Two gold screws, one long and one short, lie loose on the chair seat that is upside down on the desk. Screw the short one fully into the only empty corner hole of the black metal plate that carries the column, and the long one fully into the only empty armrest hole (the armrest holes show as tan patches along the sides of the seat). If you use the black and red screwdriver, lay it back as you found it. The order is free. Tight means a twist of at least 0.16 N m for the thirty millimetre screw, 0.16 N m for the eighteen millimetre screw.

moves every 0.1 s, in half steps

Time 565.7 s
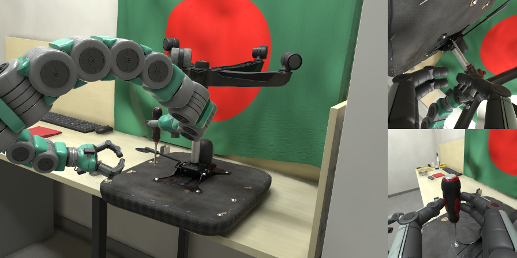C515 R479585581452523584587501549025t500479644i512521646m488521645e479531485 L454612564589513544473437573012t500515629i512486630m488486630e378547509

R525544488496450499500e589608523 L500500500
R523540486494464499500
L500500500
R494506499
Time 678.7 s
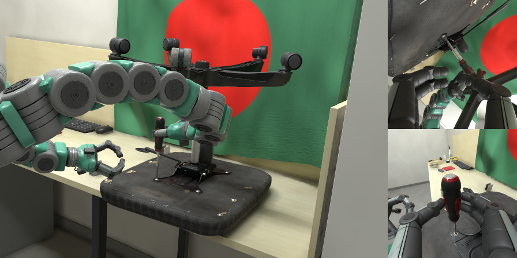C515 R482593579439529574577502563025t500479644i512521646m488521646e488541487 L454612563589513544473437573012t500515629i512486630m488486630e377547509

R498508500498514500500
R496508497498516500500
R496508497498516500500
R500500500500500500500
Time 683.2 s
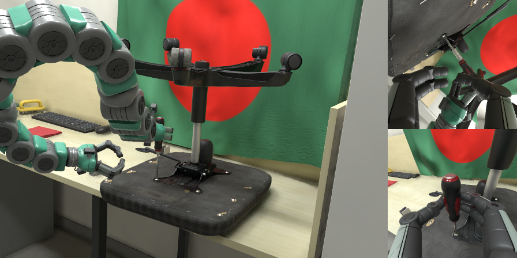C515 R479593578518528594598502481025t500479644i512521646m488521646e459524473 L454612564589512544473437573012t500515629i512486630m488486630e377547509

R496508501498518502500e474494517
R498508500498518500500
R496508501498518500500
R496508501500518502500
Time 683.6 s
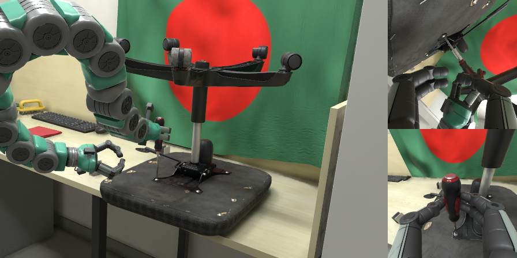C515 R479593579529529591595502469025t500479644i512521646m488521646e453522477 L454612563589513544473437573012t500515629i512486630m488486630e378547509

R496508501500518502500
R496508501498518500500
R496508501498518500500
R498508502500518502500
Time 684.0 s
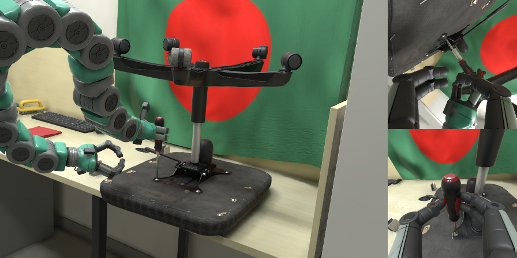C515 R479593579540528587591502458025t500479644i512521646m488521646e445520483 L454612563589513544473437573012t500515629i512486630m488486630e378547509

R498508502500514502500
R500500500500498500500
hold
hold
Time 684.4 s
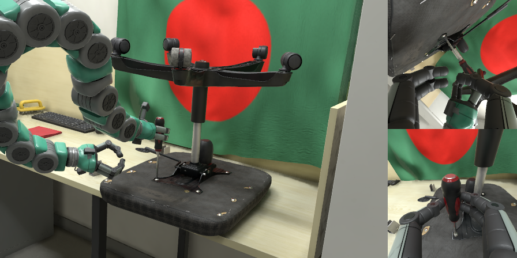C515 R479593579540528587590502457025t500479644i512521646m488521646e444520484 L454612563589513544473437573012t500515629i512486630m488486630e378547509

hold
R500500498
R500502498
R500506500
R498510500498502502500
hold
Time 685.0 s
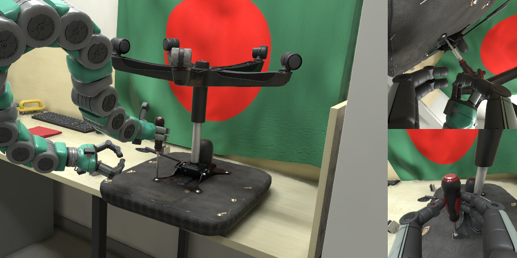C515 R479593579541528587590502457025t500479644i512521646m488521646e444520484 L454612563589513544473437573012t500515629i512486630m488486630e378547509

hold
hold
R500510500500504502500
R498510500500510502500
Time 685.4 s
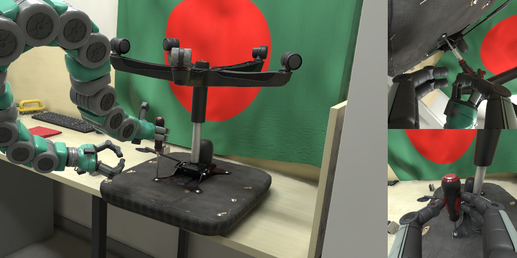C515 R479593578542529586589503455025t500479644i512521646m488521646e443519485 L454612563589513544473437573012t500515629i512486630m488486630e377547509

R496510501500512500500
R496510501498512500500
hold
hold
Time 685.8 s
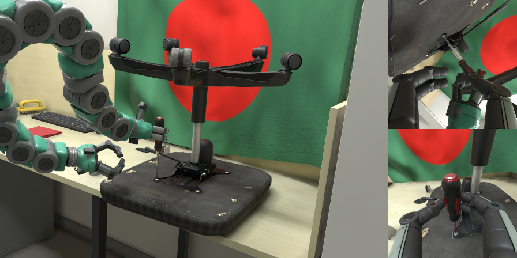C515 R479593578548529583586502450025t500479644i512522646m488521646e438519488 L454612563589513544473437573012t500515629i512486630m488486630e378547509

hold
hold
R498508502500506502500
R498508502500510502500
R497508504498512502500
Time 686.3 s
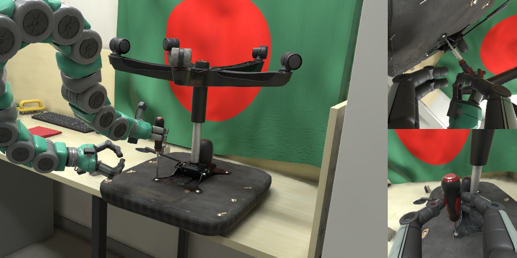C515 R479593579549529582585503448025t500479644i512522646m488521646e436519490 L454612563589513544473437573012t500515629i512486630m488486630e377547509

R498508502498512500500
R496510501500510500500
hold
hold
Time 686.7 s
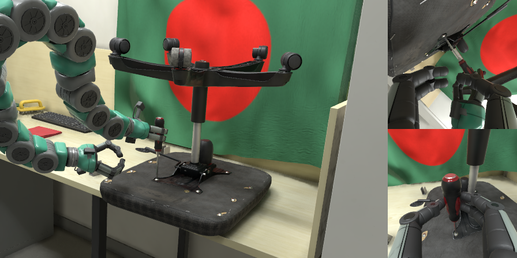C515 R478593579555528579582503442025t500480644i512522646m488521646e432518493 L454612563589513544473437573012t500515629i512486630m488486630e378547509

R498510500498504502500t500527488m500478492
R498510502498510502500
R498510502498514502500
R498510502500514502500
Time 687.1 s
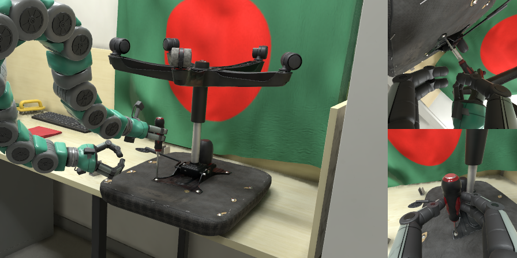C515 R478593579558529576579503439025t500480644i512522646m488521646e429518495 L454612563589513544473437573012t500515629i512486630m488486630e377547509

hold
hold
hold
hold
R498510500498506500500
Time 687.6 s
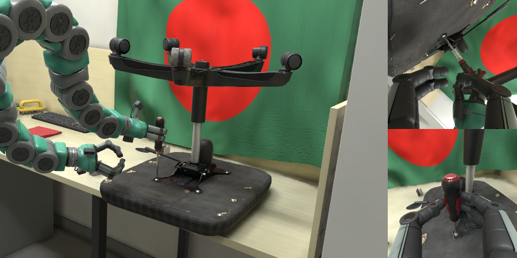C515 R478593579561529574577503436025t500480644i512522646m488522646e428518496 L454612563589513544473437573012t500515629i512486630m488486630e378547509

R498510502498512500500
R496510501500514502500t500526488i500474489m500477491e466504530
R498510502500514502500e468504528
hold
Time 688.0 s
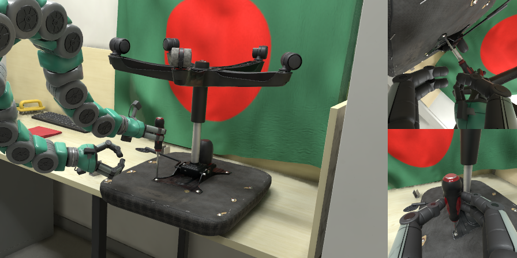C515 R478593579565528570573503431025t500480644i512522647m488522646e422518500 L454612563589513544473437573012t500515629i512486630m488486630e378547509

hold
R500510500500504502500
hold
hold
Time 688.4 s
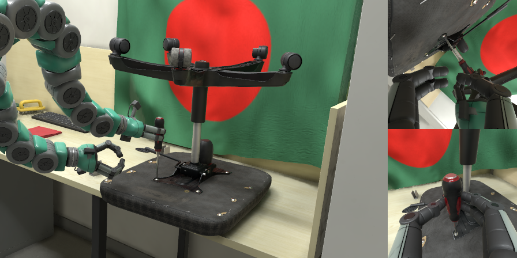C515 R478593579567528569571503430025t500481643i512523647m488522647e421518501 L454612563589513544473437573012t500515629i512486630m488486630e378547509

R500510500498508502500
R498510502500514502500
Rt500524490i500473488m500476490
hold
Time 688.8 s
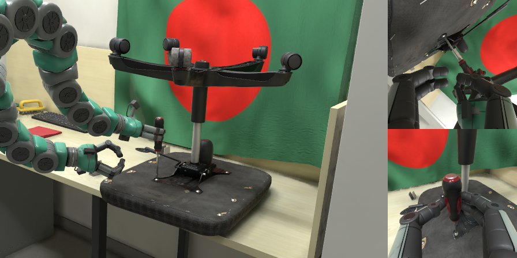C515 R478593579570529565567503426025t500481643i512523647m488523647e419518503 L454612563589513544473437573012t500515629i512486630m488486630e378547509

hold
hold
R502506500500496502500
R502502498500488502500
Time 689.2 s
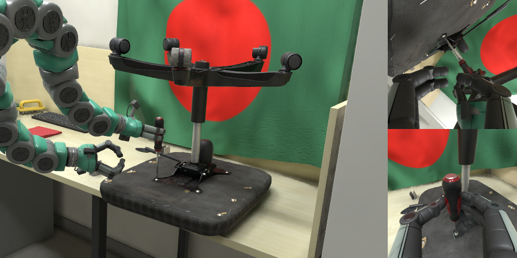C515 R478593579568529567569503428025t500481643i512523647m488523647e419518503 L454612563589513544473437573012t500515629i512486630m488486630e377547509

R502494498500490502500
R502488498500496500500
R510480490
R521474476
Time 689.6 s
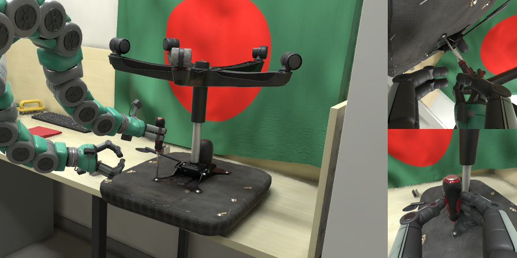C515 R479592578565530569572502431025t500480644i512523647m488521646e423517499 L454612564589513544473437573012t500515629i512486630m488486630e377547509

R534470462t500527487i500476490m500477491
R540482449
R551494438
R558500430e550494440
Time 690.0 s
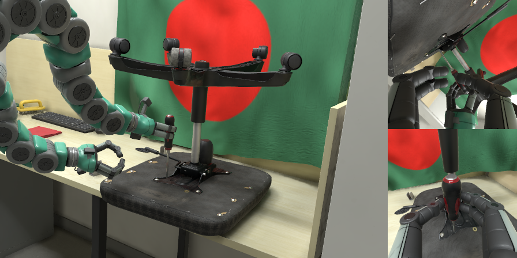C515 R487588569566529569572503430025t500479644i512522646m488520646e430513489 L454612563589513544473437573012t500515629i512486630m488486630e378547509

R566502421
R571500418
R576500413500502500500t500528486m500480492
R576502411
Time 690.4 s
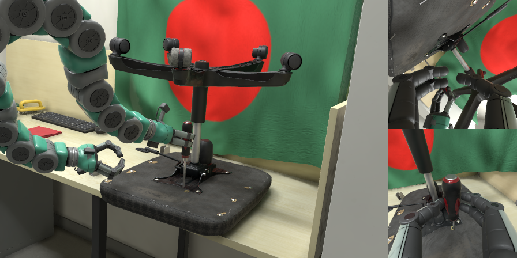C515 R503588550566529569571503430025t500479644i512522646m488520646e442513474 L454612563589513544473437573012t500515629i512486630m488486630e377547509

R576502411e559504414
R572502412
R569504418
R563506425
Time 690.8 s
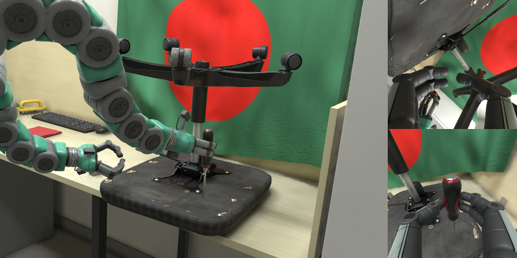C515 R518589532567529569571503430025t500479644i512522646m488520646e455515455 L454612564589513544473437573012t500515629i512486630m488486630e377547509

R555510435
R545514444500502502500
R537512456
R529508467e517508475
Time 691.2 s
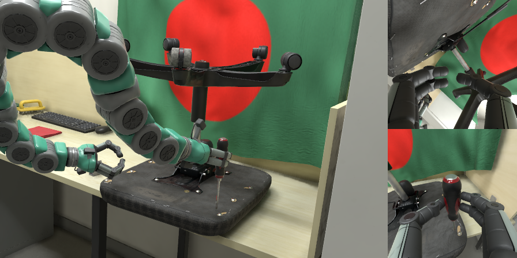C515 R526591522567530568571503430025t500479644i512522646m488520646e462519442 L454612563589513544473437573012t500515629i512486630m488486630e377547509

R518502483e508502489
Re502500498
R500498500
hold
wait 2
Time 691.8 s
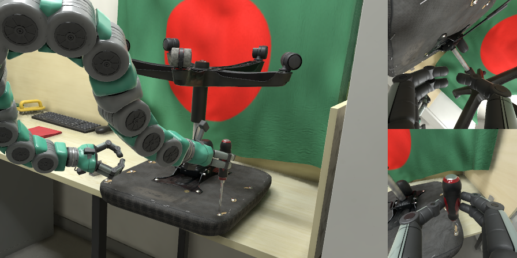C515 R528591520567530568571503429025t500479644i512522646m488520646e463519441 L454612563589513544473437573012t500515629i512486630m488486630e378547509

R502498500494498499500
R504498499490496498500
hold
R500502500496498499500
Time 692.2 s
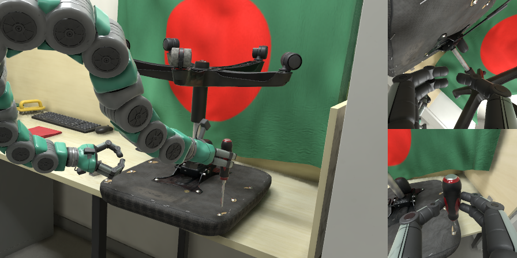C515 R529591520566532568572499431025t500479644i512522646m488520646e463517441 L454612563589513544473437573012t500515629i512486630m488486630e377547509

hold
hold
hold
R498504500
R496504501
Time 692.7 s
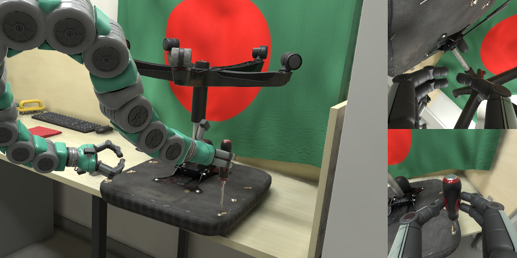C515 R528592520566532568572499431025t500479644i512522646m488520646e463517442 L454612563589513544473437573012t500515629i512486630m488486630e378547509

hold
R500500500
Rt500529485i500478491
R500500500
hold
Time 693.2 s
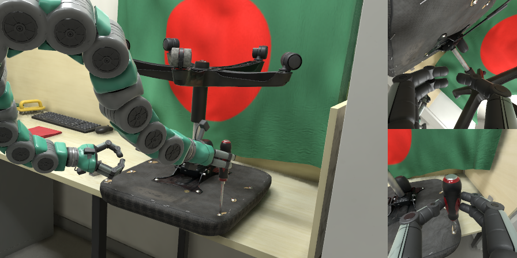C515 R528592520566532568572499431025t500480644i512522646m488520646e463518442 L454612563589513544473437573012t500515629i512486630m488486630e378547509

R500502500
hold
R500502500
R500502500
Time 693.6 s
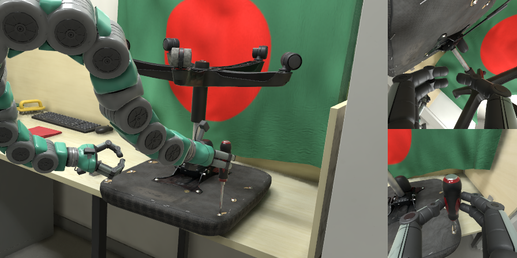C515 R528592520566532568572499431025t500480644i512522646m488520646e463518442 L454612563589513544473437573012t500515629i512486630m488486630e378547509

hold
hold
hold
R500504500502500500500
R502506498
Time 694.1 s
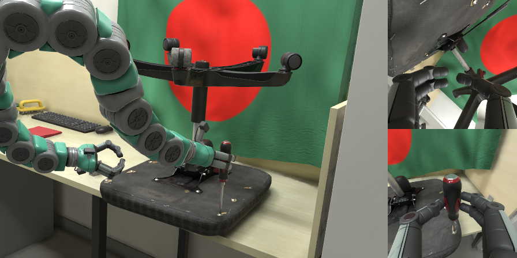C515 R528593520566532568572499431025t500480644i512522646m488520646e463518442 L454612563589513544473437573012t500515629i512486630m488486630e378547509

R502508498
R500508500
R497510504500508502500
R497510504500514502500
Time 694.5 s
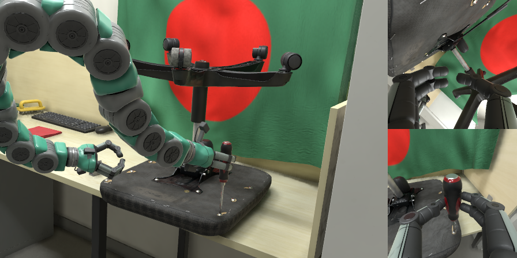C515 R528593520567531567571500430025t500480644i512523646m488521646e463519443 L454612563589513544473437573012t500515629i512486630m488486630e378547509

R497510504500518502500
R498510502500518502500
R498510502500514502500
Rt500526487i500475491m500478492
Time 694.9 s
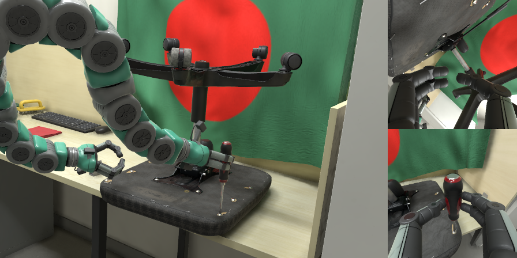C515 R528593520574531560563500422025t500481643i512524647m488522646e459517451 L454612563589513544473437573012t500515629i512486630m488486630e378547509

hold
R500510502
Ri500474490m500477491
R498510502500506502500
R497512504500510502500
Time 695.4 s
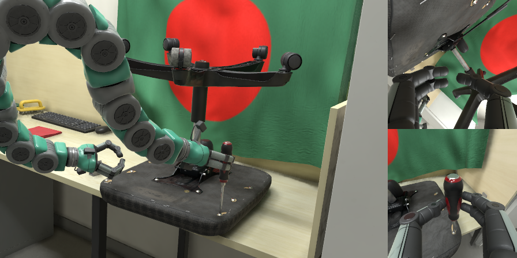C515 R528593520574531559562500422025t500482643i512524647m488522646e458517452 L454612563589513544473437573012t500515629i512486630m488486630e378547509

R497512504500514502500
R498512502500514502500
hold
Rt500524489i500473489m500476491
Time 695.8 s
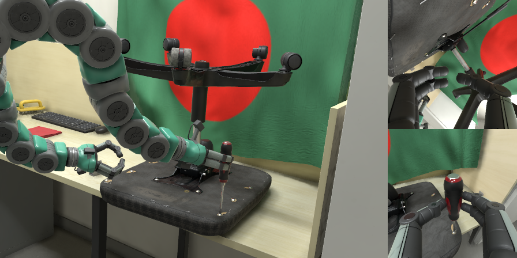C515 R528593521579531553556499417024t500482642i512524647m488522646e455516458 L454612563589513544473437573012t500515629i512486630m488486630e378547509

hold
R500510502500502502500
hold
hold
R498512502500506502500
